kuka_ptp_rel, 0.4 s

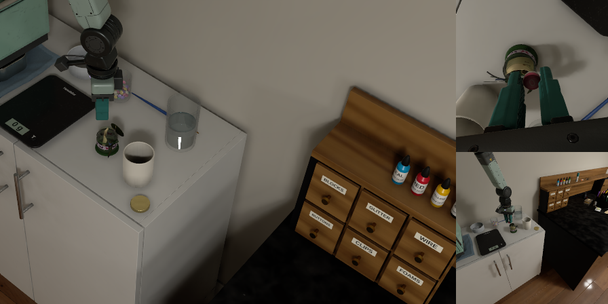R joints 8 44 11 117 -22 21 -25, 421 -23 107, 0 0 -100, -72 69 0, 20. Camera 1257 -911 1277, -33 61 -72, 80 59 13

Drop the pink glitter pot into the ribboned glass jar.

PTP_REL {A1 2.81, A2 1.14, A3 2.43, A4 -2.93, A5 -2.41, A6 2.67, A7 -6.63}
GRIP(13.7)
